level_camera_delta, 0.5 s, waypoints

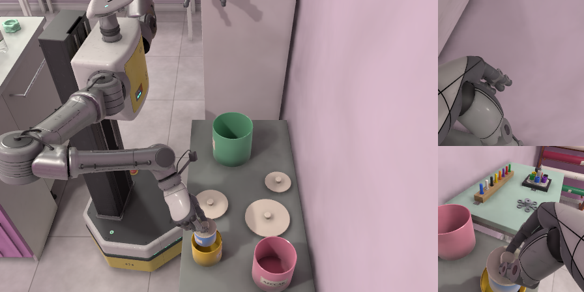R -44 962 625, 48 88 5, 10 0 -100, 7, tips 16 35 133, 17 67 135, 7 48 67, -11 47 60. L -47 584 1223, 20 26 -94, -98 4 -20, 104, tips 9 10 133, 25 -112 135, 6 -113 135, -11 -113 131. Camera 1134, 0 72 70, 100 0 0

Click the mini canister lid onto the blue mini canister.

R501568499500500500493t502528489i505473488m500500500r500500500 L500500500500500500500
